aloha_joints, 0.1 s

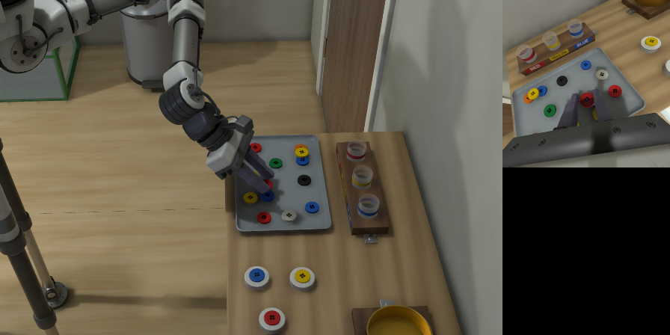R joints -19 93 98 132 138 73 -84, 609 -355 49, 54 -44 -72, -63 -78 0, 26. Torso joints 570. Base. Camera 238 -1142 975, 28 64 -72, 92 -40 0
[-0.335, 1.615, 1.717, 2.297, 2.410, 1.274, -1.460, 0.24, 0.570, 0.000, 0.000, 0.000]

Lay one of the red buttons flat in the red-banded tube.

[-0.373, 1.648, 1.661, 2.202, 2.319, 1.204, -1.354, 0.19, 0.571, 0.000, 0.000, 0.000]
